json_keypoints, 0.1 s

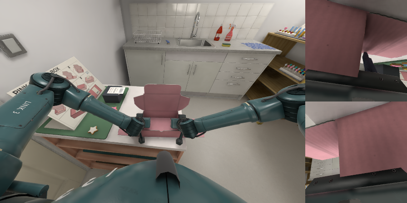R 491 -107 27, 69 3 -72, -5 100 0, 2. L 481 108 26, 70 3 -71, -5 100 -1, 42. Base. Head 6 43. Camera 110 8 534, 72 7 -69, 10 -100 0
{"right": {"points": [408.3, -110.8, 113.2, 491.9, -117.7, 26.8, 490.9, -96.0, 26.7]}, "left": {"points": [396.0, 105.2, 111.0, 479.1, 139.3, 25.6, 482.1, 77.5, 26.2]}, "base": [0.0, 0.0, 0.000], "head": [0.100, 0.758]}

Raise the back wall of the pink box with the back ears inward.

{"right": {"points": [407.4, -110.3, 106.7, 493.0, -117.1, 22.2, 492.0, -96.6, 22.0]}, "left": {"points": [394.1, 107.5, 123.8, 476.4, 141.6, 37.7, 479.4, 79.8, 38.3]}, "base": [0.0, 0.2, 0.000]}
